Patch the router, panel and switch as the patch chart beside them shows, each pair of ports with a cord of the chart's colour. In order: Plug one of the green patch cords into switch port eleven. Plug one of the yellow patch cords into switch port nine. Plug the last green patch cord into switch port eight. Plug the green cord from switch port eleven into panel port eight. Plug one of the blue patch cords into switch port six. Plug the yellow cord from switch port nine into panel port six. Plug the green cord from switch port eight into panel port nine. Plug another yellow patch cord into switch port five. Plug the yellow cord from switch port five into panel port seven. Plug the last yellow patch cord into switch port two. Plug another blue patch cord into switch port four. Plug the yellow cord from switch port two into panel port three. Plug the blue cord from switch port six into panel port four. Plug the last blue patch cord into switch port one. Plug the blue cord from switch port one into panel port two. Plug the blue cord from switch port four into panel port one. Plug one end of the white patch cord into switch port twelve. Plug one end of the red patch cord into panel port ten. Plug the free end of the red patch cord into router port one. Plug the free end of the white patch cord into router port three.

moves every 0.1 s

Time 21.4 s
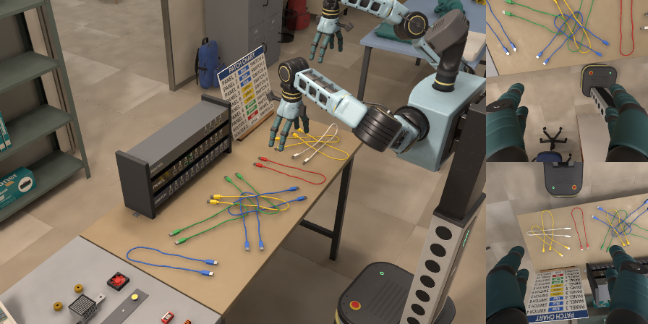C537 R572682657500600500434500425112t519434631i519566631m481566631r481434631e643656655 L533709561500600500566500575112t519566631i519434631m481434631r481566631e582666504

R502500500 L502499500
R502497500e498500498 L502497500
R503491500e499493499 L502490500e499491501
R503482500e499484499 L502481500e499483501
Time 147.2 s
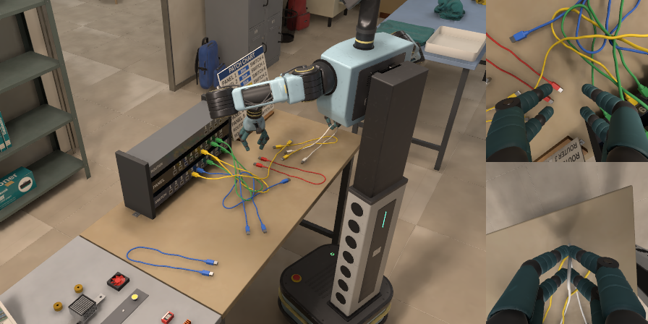C537 R601795716500600500565500424000t519497631i519508632m481505631r481496631e672712719 L510777651499600499401499485038t519528631i519473631m481473631r481527631e481693583

L549514555501532499500
L548519554501532499500
L548523553501532499500e520519572
L547526552501532500500
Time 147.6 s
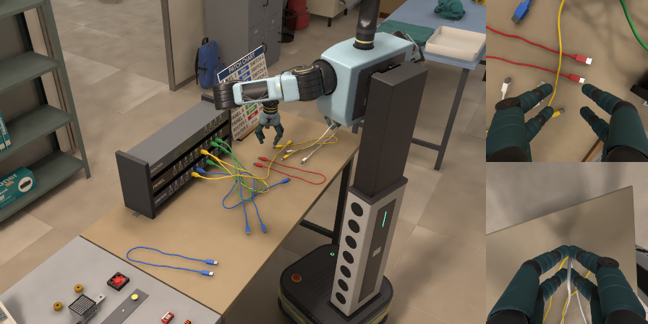C537 R601795717500600500565500424000t519497631i519508632m481505631r481496631e672712719 L524782668500600499402500519038t519528631i519473631m481473631r481527631e484700609

L546526552501531500500
L545528551501527500500
L542529548501520500500
L534527538501512500500
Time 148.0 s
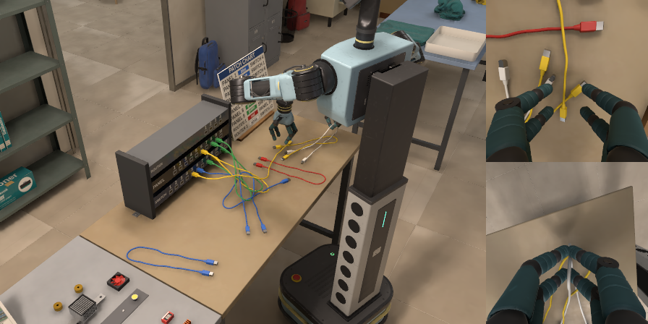C537 R601795717500600500565500424000t519497631i519508632m481505631r481496631e672712719 L542793688499600499415500552038t519528631i519473631m481473631r481527631e497707631

L525522527
L513514514
hold
L500502500
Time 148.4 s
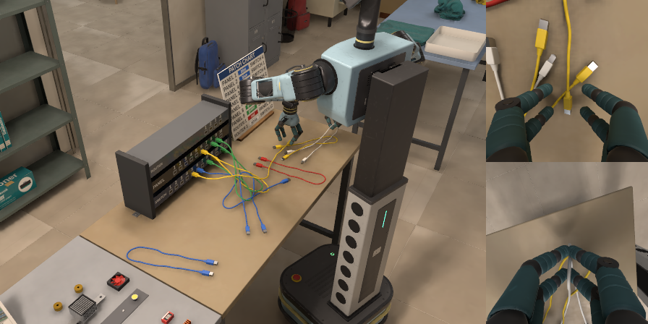C537 R601795717500600500565500424000t519497631i519508632m481505631r481496631e672712719 L547798694499600499416500554038t519527631i519473631m481473631r481527631e505711638

L499501499501500499500
L499500499
hold
L501500501t500495500i500505500m500505500r500495500
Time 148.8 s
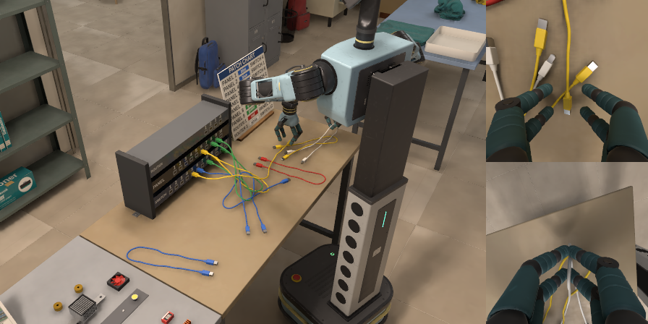C537 R601795717500600500565500424000t519497631i519508632m481505631r481496631e672712719 L547798694500600500416500555038t519527631i519473631m481473631r481527631e505712637

L506501510
L513503520t500495500i500505500r500495500
L517503526t500495500i500505500m500505500r500495500
L518503526t500499500i500501500m500501500r500498500
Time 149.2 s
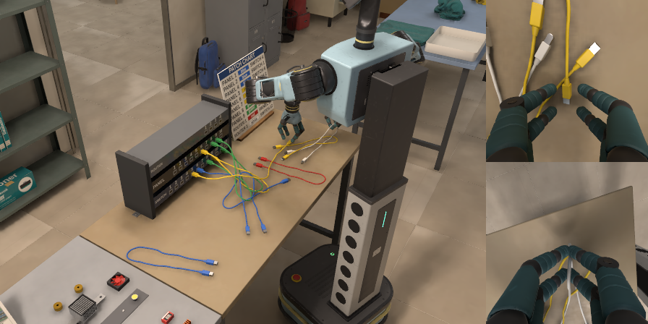C537 R601795717500600500565500424000t519497631i519508632m481505631r481496631e672712719 L551799701500600499416501554026t519521631i519479631m481478631r481521631e511713641

L512506517t500491497i500514496m500514496r500486496
L506510508t500498500i500502500m500502500r500498500
L501513501t500491498i500513496m500513496r500487496
L500514499t500503502i500496502m500496502r500504502
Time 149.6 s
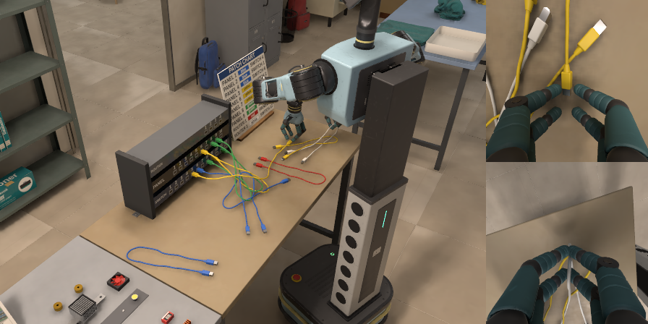C537 R601795717500600500565500424000t519497631i519508632m481505631r481496631e672712719 L553803704500600499416501554012t519515630i519487629m481486629r481513629e517715644

L500511498t500503501
L500507499i500493502r500507502
Li500495501
Li500498500
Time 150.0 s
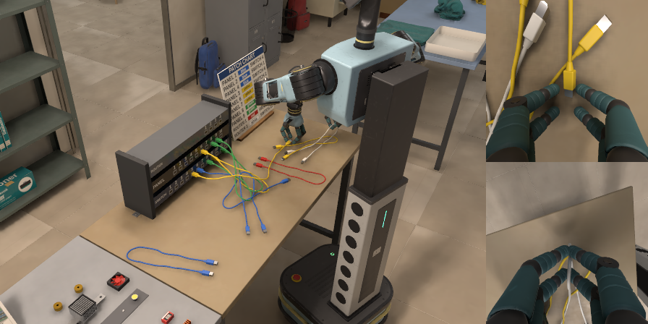C537 R601795717500600500565500424000t519497631i519508632m481505631r481496631e672712719 L553805704500600500416500554021t519519631i519482631m481481631r481519631e519716644

hold
Li500498501
Li500497501
Lt500495500i500503501m500505500r500495500
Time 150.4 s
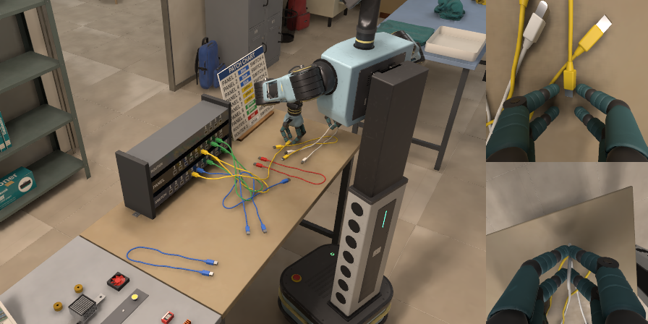C537 R601795717500600500565500424000t519497631i519508632m481505631r481496631e672712719 L553805704500600500416500554021t519519631i519482631m481481631r481519631e519716644

hold
Lt500495500i500504501m500505500r500495500
Lt500495500i500505500m500505500r500495500
Lt500495500i500506500m500505500r500495500
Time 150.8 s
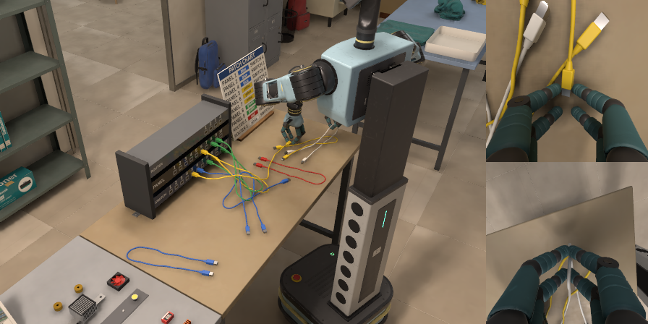C537 R601795717500600500565500424000t519497631i519508632m481505631r481496631e672712719 L553805704500600500416500554012t519514631i519485632m481487631r481513631e519716644

Lt500500499i500501500m500505500r500495500
Lt500501499i500501499m500505500r500495500
L499501499m500505500r500495500
Lm500505500r500495500
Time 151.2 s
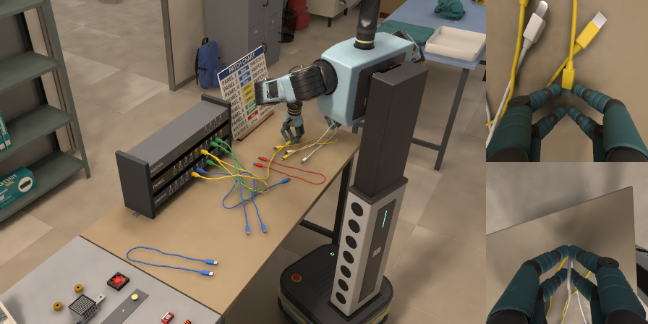C537 R601795717500600500565500424000t519497631i519508632m481505631r481496631e672712719 L553805704500600500416500554013t519515631i519485631m481492631r481508631e519716644

Lt500494498i500511496m500508496r500492496
Lt500482492i500528486m500525485r500476485
Lt500472484i500540471m500537469r500463469
Lt500476487i500534477m500532475r500468476
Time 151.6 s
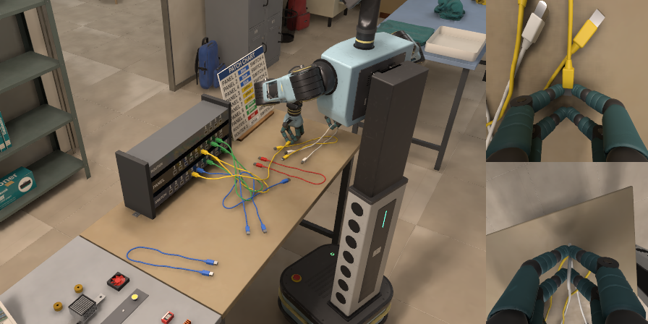C537 R601795717500600500565500424000t519497631i519508632m481505631r481496631e672712719 L553806704500600500416500554005t519512630i519490630m481495630r481505630e519716644

Lt500479489i500531481m500530479r500471479
Lt500484493i500523487m500523486r500478486
Lt500487494i500520490m500519489r500481489
hold
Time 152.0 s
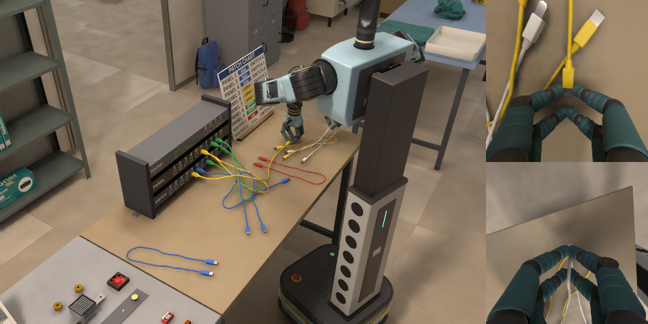C537 R601795717500600500565500424000t519497631i519508632m481505631r481496631e672712719 L553806704500600500416500554006t519512630i519490630m481495630r481505630e519716644

hold
L500499501
L497495509
L494493519
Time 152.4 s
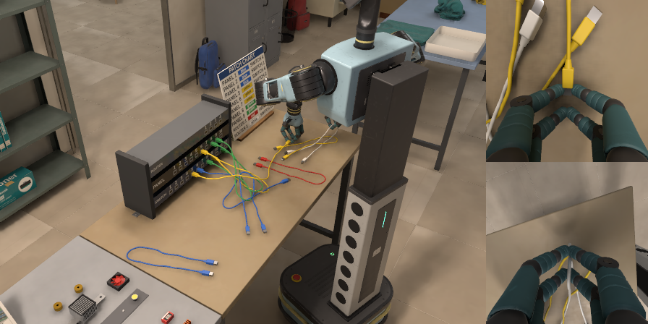C537 R601795717500600500565500424000t519497631i519508632m481505631r481496631e672712719 L553805706500600500416500554006t519512630i519490630m481495630r481505630e520716645

L491496527
L492502527
L494503518t500483492i500525486m500524485r500477485
L497502508t500480490i500529482m500528481r500473481
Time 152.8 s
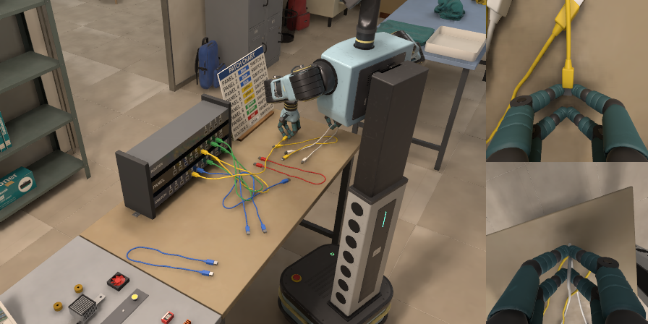C537 R601795717500600500565500424000t519497631i519508632m481505631r481496631e672712719 L550805714501600499416501554006t519512630i519490630m481495630r481505630e529716649

Lt500481491i500528483m500527482r500474482
L499500499501500501500t500487495i500520490m500520489r500481489
hold
Lt500487494
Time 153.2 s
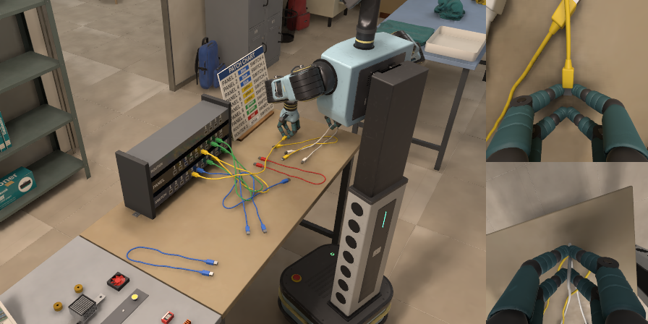C537 R601795717500600500565500424000t519497631i519508632m481505631r481496631e672712719 L550806715500600500416500554006t519512630i519490630m481495630r481505630e530716649

Lt500490496i500516493m500515492r500485492
Lt500496499i500505498m500505498r500495498
L500498498t500501500i500499500m500499500r500501500
Lt500503500i500497500m500497500r500503500
